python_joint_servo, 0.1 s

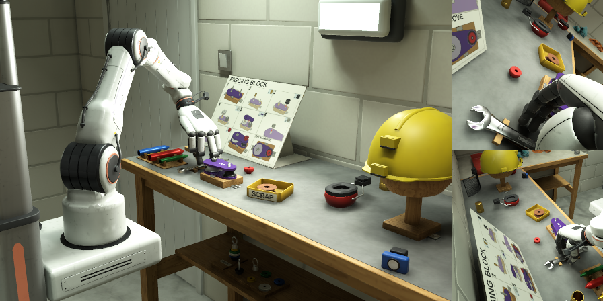R joints -34 36 81 -63 108 101, 589 211 22, -1 0 -100, -8 -100 0, 41, tips 21 34 177, 34 97 178, 9 97 178, -14 57 94, -30 55 85. Torso joints 457. Base. Camera -511 -1127 533, 64 72 -26, 74 -67 -1
arm.servo_j([-0.586, 0.623, 1.410, -1.095, 1.885, 1.755])
arm.gripper.move(0.041)
arm.move_thumb(0.021, 0.034, 0.177)
arm.move_index(0.034, 0.097, 0.178)
arm.move_middle(0.009, 0.097, 0.178)
arm.move_ring(-0.014, 0.057, 0.094)
arm.move_little(-0.030, 0.055, 0.085)
torso.move(0.457)
base.move(0.000, 0.000, 0.000)

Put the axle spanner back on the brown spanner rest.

arm.servo_j([-0.587, 0.612, 1.396, -1.112, 1.917, 1.729])
arm.move_thumb(0.021, 0.035, 0.177)
arm.move_little(-0.030, 0.055, 0.084)
